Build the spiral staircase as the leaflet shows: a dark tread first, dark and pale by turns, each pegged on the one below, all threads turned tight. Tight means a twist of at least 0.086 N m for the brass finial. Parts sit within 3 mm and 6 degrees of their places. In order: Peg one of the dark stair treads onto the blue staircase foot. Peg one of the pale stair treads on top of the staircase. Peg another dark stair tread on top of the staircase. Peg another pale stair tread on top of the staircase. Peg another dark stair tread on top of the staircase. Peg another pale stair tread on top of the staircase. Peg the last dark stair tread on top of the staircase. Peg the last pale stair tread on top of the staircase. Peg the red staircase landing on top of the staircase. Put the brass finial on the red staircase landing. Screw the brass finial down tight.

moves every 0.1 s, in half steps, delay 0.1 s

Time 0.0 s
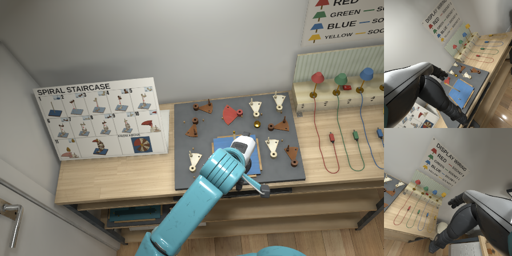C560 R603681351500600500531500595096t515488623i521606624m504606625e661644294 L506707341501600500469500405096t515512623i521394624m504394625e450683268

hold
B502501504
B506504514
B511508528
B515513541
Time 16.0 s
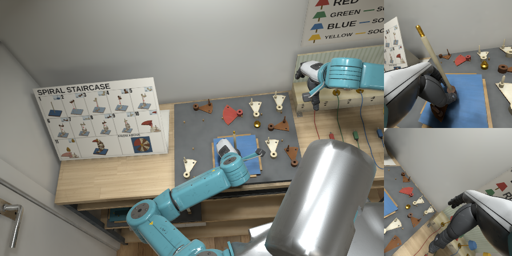C560 R555719401500600500476500597096t515488623i521606624m504606625e630696373 L499775382528593524562501422006t516468624i515438625m507455563e437738316

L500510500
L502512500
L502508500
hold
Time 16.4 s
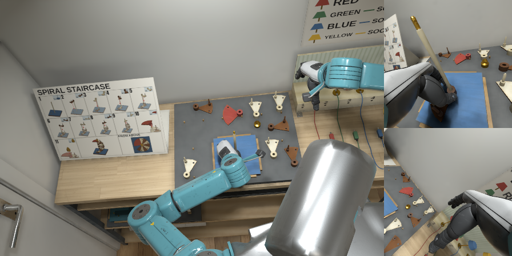C560 R555719401500600500476500597096t515488623i521606624m504606625e630696373 L499777382528593524563501422006t516468624i515438625m507455563e437739315

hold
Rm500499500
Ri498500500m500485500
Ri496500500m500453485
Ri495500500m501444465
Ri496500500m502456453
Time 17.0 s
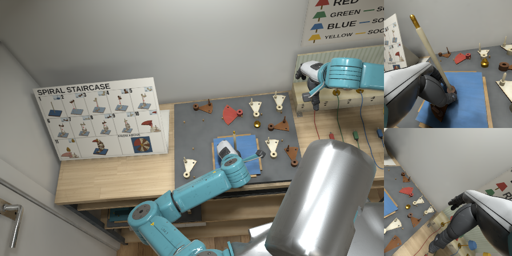C560 R555719401500600500476500597087t515488623i519605624m504575620e630696373 L499777382528593524563501422006t516468624i515438625m507455563e437739315

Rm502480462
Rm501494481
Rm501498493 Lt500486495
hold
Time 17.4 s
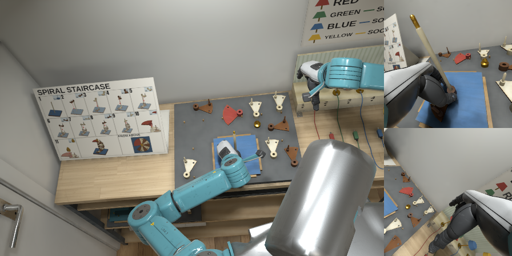C560 R555719401500600500476500597072t515488623i516605624m506544576e630696373 L499777382528593524563501422006t516468624i515438625m507455563e437739315

R498506504500506502500t500505501i500490501m500500499 Lt500493498i501507498
R496516510500516502500t500511501i500484501 Lt501500500i500501500
R493530516498528504500t500512501i500484501 Lt501501500i500499500
R489542524498542508500t500513500i500487500 L500498500t501502500i500499500
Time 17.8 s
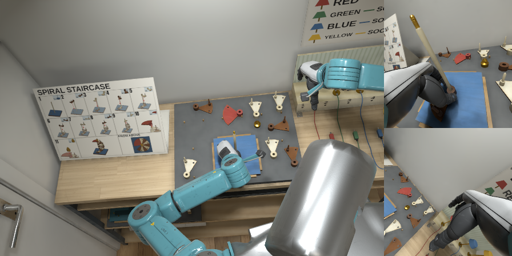C560 R554721403499600500484500599058t515495624i516593625m506543574e627698374 L499777382528593524563501422008t515469624i515437625m507455563e437739315

R487552529500550510500t500512500i500487500 Lt500502500i500498500
R485556529502554510500t500513500i500487500e466512511 L500496500t500503500i500498500
R485556529502554510500t500513500i500488500e466496511 L494486496t500505500i500495500m500501504
R487554531504554510500t500512500i500490500e462494510 L484466489498500498500i500496500
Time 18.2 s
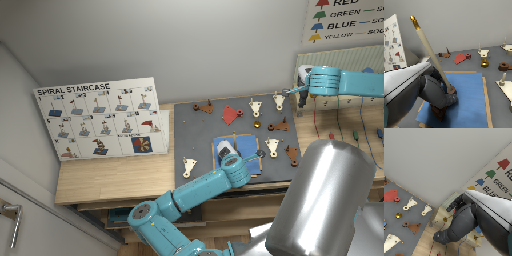C560 R551732409492600501521501598036t515510624i516577625m506543574e620700376 L499776382528593524563501422012t515471624i515435626m507455563e437739316

R485554531504556510500t500510500i500496500e456502510 L475440483498504498500t500503500m500500506
R485556529506556510500t500509500i500496500e450502510 L469412477498512500500m500500506
R485558529506554508500t500501500i500496500e450500508 L465396475498520502500m500500503
R485556529508554508500t501509498i501486497m500500498e444510506 L463390476498526502500m500500502
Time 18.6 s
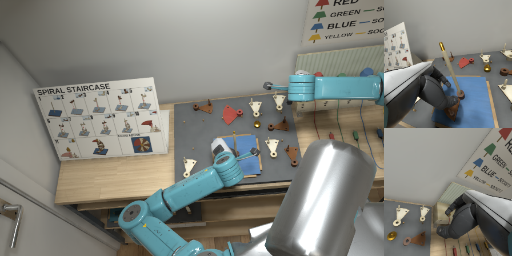C560 R548744415487599509558500581020t515522624i516570625m506543574e610701378 L494762378530593522558500419017t515475624i515431626m507456570e428729313

R485558527508554508500t500502500i499499500m500500501e440528503 L465388473498528502500m500500502
R485562527508554506500t500508499i500495499m500500499e436538499 L467388475498528502500
R485562527508552506500t501514497i501490497m500500497 L467390477498528502500m500500502
R485562525510548504500t500499501i500504501m500500501 L467394477498528502500m500500502
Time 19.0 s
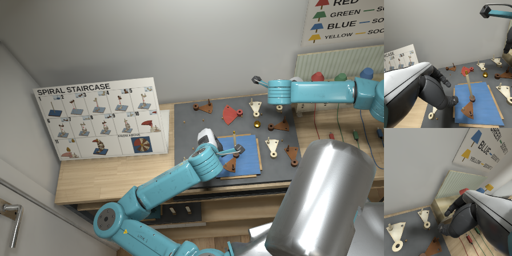C560 R545757422488597520585500552012t516527624i516564624m506543574e596708378 L487738372532594515541500409017t515475624i515431626m507456572e418714308

R487556521508538504500m500500502 L471406479500524502500
R491548514506526502500t499491502m500500502 L479428485500520500500m500500502
R494532508504516502500 L488454493498512500500
Ri499501500 L494480498
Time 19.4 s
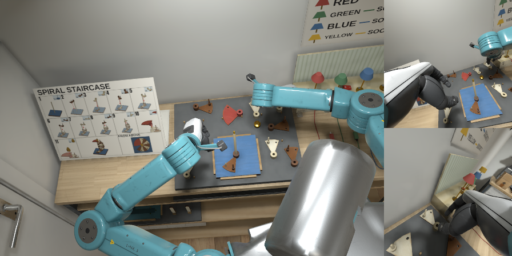C560 R543769426492596527596500528015t515526625i516568626m506543574e586714375 L481720367533594509525500403017t515475624i515431626m507456574e415706304

R500502500 L500496500500502500500
hold
hold
R498514502
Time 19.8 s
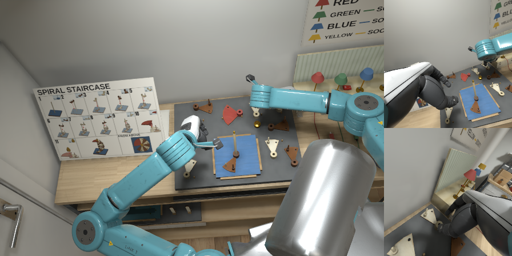C560 R543769426492596528596500527016t515525624i515568625m506543574e586714375 L481718367533594508524500403017t515475624i515431626m507456574e415706304

R498528502
R498536500
R500538500
R500534500
